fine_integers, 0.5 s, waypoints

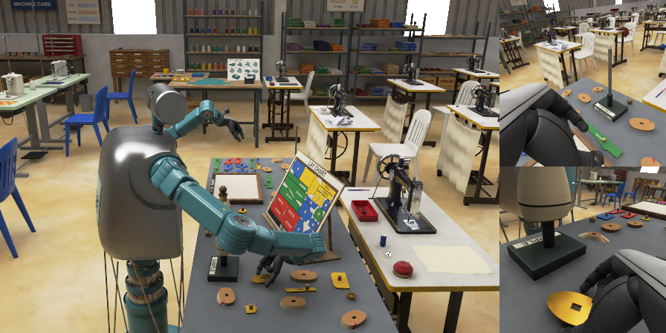R 347 -379 15, -58 0 -82, -1 100 1, 38, tips 15 10 125, 15 83 125, 6 44 74. L 538 371 282, 45 -34 -82, -64 -76 -3, 18, tips 15 -24 124, 15 -70 125, 7 -43 74. Base. Camera -161 -1551 854, 34 88 -33, 93 -36 1
34713,-37923,1536,139,-25271,-90,3771,1536,1032,12464,1516,8252,12536,612,4354,7390,53846,37105,28231,26665,-9906,8463,1786,1544,-2396,12395,1521,-7018,12523,653,-4346,7386,0,0,0

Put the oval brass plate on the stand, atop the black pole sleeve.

34725,-37925,1569,130,-25282,-82,2811,1542,1656,12466,1518,7413,12539,611,4284,7446,53837,37101,28258,26663,-9907,8471,1785,1540,-2397,12391,1506,-7008,12522,650,-4356,7406,-1,19,0
